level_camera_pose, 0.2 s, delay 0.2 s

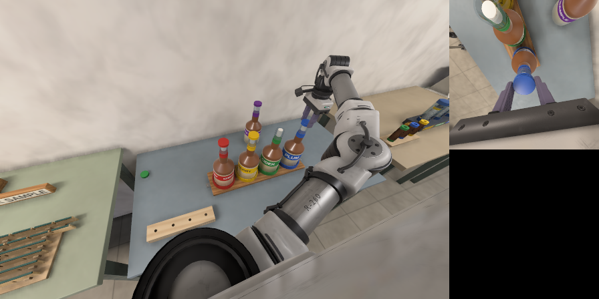R 366 409 538, 0 100 0, -14 0 99, 42. Base. Head -20 48. Camera 1452, 0 74 67, 100 0 0
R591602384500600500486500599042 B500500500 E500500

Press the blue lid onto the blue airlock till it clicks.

R592608384500600499486500599032 E501500
